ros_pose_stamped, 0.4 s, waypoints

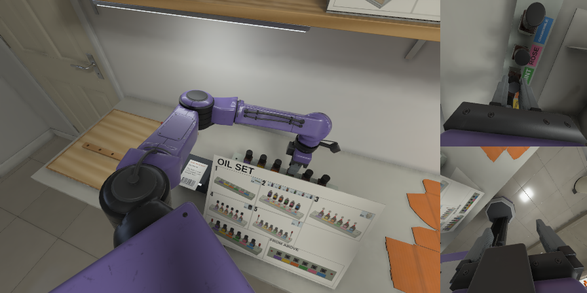R 310 -279 1242, 0 0 -100, 0 -100 0, 94. L 542 209 961, 0 0 -100, -84 -55 0, 24. Base. Head 53 50. Camera 96 61 1540, 39 51 -77, 80 -60 0
right_pose: {position: {x: 0.3102, y: -0.2792, z: 1.2416}, orientation: {x: -1.000, y: 0.000, z: 0.000, w: 0.000}}
right_gripper: {position: 0.0940}
left_pose: {position: {x: 0.5419, y: 0.2086, z: 0.9605}, orientation: {x: -0.879, y: 0.476, z: 0.000, w: 0.000}}
left_gripper: {position: 0.0243}
base: {forward: 0.0000, left: 0.0000, turn_left: 0.000}
head: {pan: 0.926, tilt: 0.872}

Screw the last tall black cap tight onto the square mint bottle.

right_pose: {position: {x: 0.3101, y: -0.2788, z: 1.2417}, orientation: {x: -1.000, y: 0.000, z: 0.000, w: 0.000}}
left_pose: {position: {x: 0.5420, y: 0.2085, z: 0.9594}, orientation: {x: -0.876, y: 0.482, z: 0.000, w: 0.001}}
left_gripper: {position: 0.0362}
head: {pan: 0.925, tilt: 0.872}
